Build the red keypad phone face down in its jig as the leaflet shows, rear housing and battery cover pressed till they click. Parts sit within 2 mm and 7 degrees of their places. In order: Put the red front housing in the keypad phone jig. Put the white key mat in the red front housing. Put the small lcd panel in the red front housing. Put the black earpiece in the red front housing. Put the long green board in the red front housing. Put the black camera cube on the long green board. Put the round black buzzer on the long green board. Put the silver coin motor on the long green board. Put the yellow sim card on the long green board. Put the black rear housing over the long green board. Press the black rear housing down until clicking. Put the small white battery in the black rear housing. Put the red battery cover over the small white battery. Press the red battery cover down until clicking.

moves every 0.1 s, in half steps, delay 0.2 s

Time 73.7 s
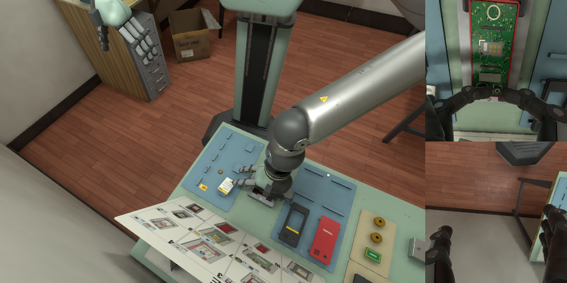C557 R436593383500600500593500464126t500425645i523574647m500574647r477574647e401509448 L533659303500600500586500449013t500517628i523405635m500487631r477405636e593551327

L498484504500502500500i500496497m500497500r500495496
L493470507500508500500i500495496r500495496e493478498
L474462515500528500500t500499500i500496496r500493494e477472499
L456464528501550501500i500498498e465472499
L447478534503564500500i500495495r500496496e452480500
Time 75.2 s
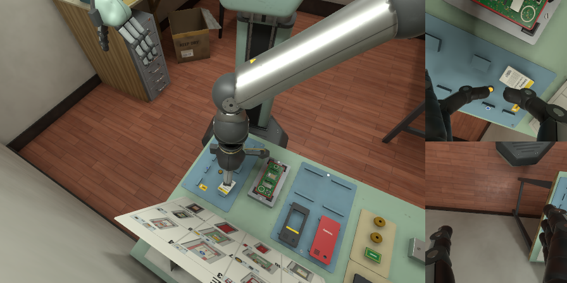C557 R436593383500600500593500464126t500425645i523574647m500574647r477574647e401509448 L504653319502600503469503405017t500518629i523402633m500484631r477398629e565541330

L487532512501526501500
L497518503
L501504501
hold
hold
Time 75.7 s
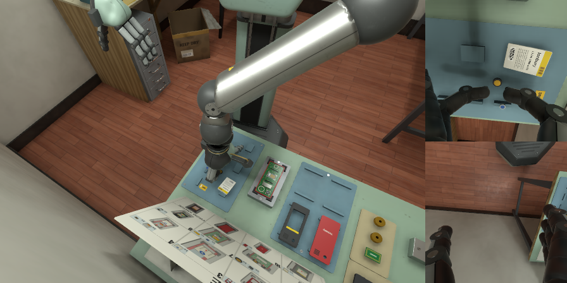C557 R436593383500600500593500464126t500425645i523574647m500574647r477574647e401508447 L499659322502600504449504414017t500518629i523402633m500484631r477398629e559545332

L501510501497500500500
L503520500
L504522502
L503518500499500501500e491506502
L501510501e493502501
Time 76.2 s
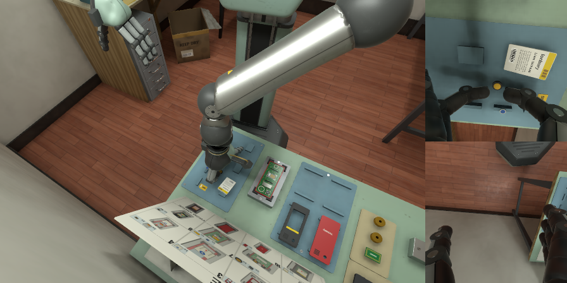C557 R436593383500600500593500464126t500425645i523574647m500574647r477574647e401509448 L499663322502600502449503414017t500518629i523402633m500484631r477398629e558547332

hold
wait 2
Lt500498500m500502500
Lt500495500m500505500
Lm500505500
Lt500495500m500505500
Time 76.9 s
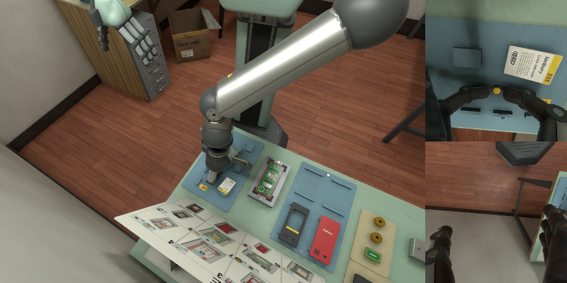C557 R436593383500600500593500464126t500425645i523574647m500574647r477574647e402509448 L499664322502600502449502414014t500517629i523402633m500485631r477398629e557547333

Lt500496500m500505500
Lt500500499m500502499
Li500497497m500503498r500503503
L503498500i500498498r500504503
L503494500i500498499r500505504
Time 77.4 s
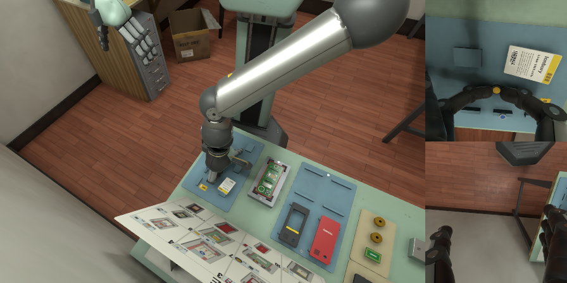C557 R436593383500600500593500464126t500425645i523574647m500574647r477574647e402509448 L499664322502600502449502414009t500515630i523402634m500488631r477398629e557547333

L501482501r500505504
L504468502500498500500
L516448494500484500500
L532438485500468500500t500498499i500502501
L554448471500452500500
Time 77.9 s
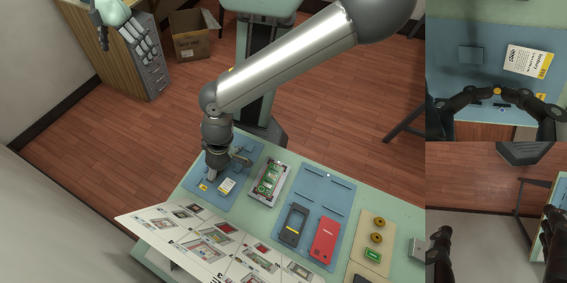C557 R436594383500600500593500464126t500425645i523574647m500574647r477574647e402509448 L501658322502600502453502412009t500515629i523401632m500489631r477404634e560543332

L576470459500440500500i500503502r500501501
L587490453500434500500
L584500456500434500500
L579514460500442500500e566514493
L570526465500454500500
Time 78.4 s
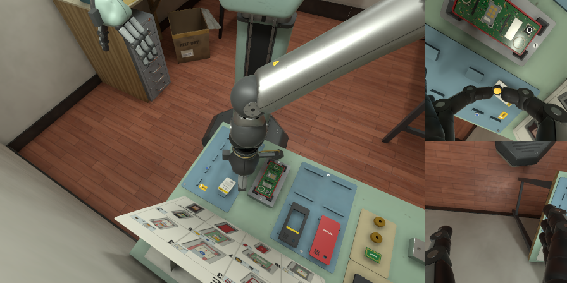C557 R436593383500600500593500464126t500425645i523574647m500574647r477574647e402509448 L519651311500600502505502400009t500515629i523404634m500489631r477405635e581541328

L548532476500470500500
L525530489500484500500
L506516498
L500504500
hold
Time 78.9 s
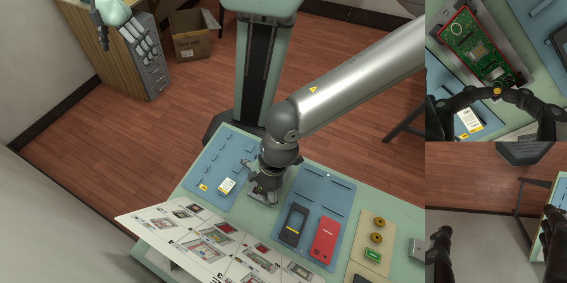C557 R436593383500600500593500464126t500425645i523574647m500574647r477574647e401509448 L530658305499600502530502405009t500515629i523404635m500489631r477405636e589546327

hold
L503500503
L501502504499500499500
L501504504
L501502504499500499500
L503502503
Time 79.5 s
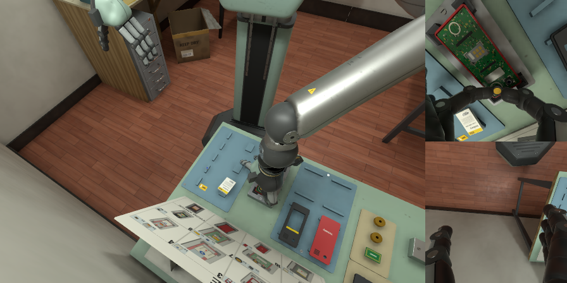C557 R436593383500600500593500464126t500425645i523574647m500574647r477574647e402509448 L529658306500600502530502405009t500515629i523404635m500489631r477405636e588546327

L501502501
L501502501
hold
hold
Lt500499500m500501500
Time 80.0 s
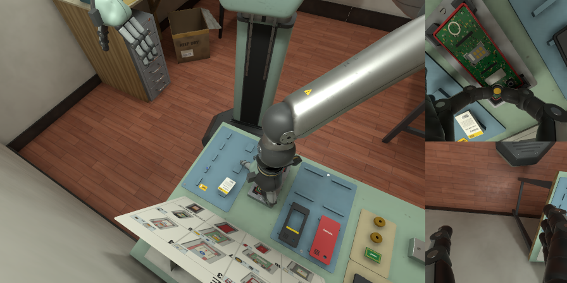C557 R436593383500600500593500464126t500425645i523574647m500574647r477574647e402509448 L529659306501600501530501405009t500515629i523404635m500489631r477405636e588546327

Lt500500501m500501500
Lt500501500m500499500
hold
Lt500502500m500498500
Lt500503500m500498500
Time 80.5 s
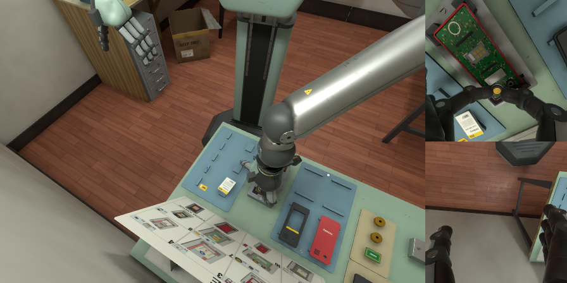C557 R436593383500600500593500464126t500425645i523574647m500574647r477574647e402509448 L529659306500600501530501405009t500515629i523404635m500489631r477405636e588546327

Lt500504500m500497500
Lm500498500
Li500499499m500498500r500499499
Lt500499500i500497498r500497498
Lt500499500
Lt500498500i500497498r500497497
Li500498498r500497498
Li500497498r500497497
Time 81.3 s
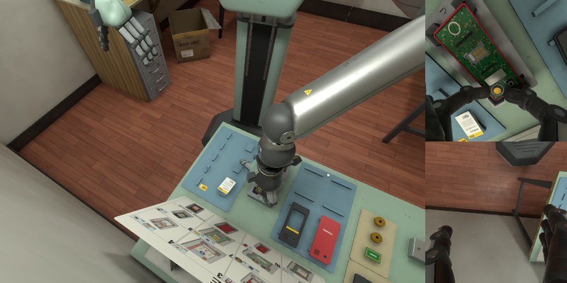C557 R436593383500600500593500464126t500425645i523574647m500574647r477574647e402509448 L529659306501600501530501405016t500518629i523401633m500485631r477402633e588546327

Lr500497498
L500490503i500497498m500501499r500495495
L496474504t500499500i500501501m500503499r500497497
L478464511499498501500i500499499m500501500r500496496
L452464524500494500500i500501500m500502499r500499499
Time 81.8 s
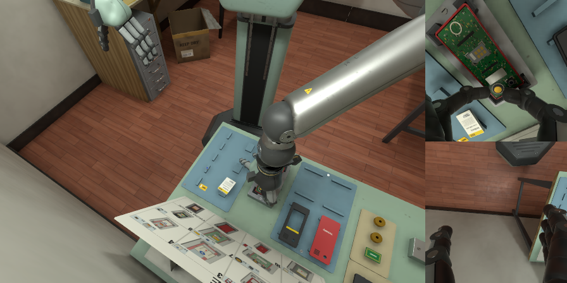C557 R436593383500600500593500464126t500425645i523574647m500574647r477574647e402509448 L529657306500600501530501405014t500517629i523398630m500486630r477400631e588545327

L427472535500490500500t500499500i500498498m500499500r500498499
L410484543499486499500i500497497e419502508
L401496548499484499500e409506511
L404500548500484500500
L408506547499484501500
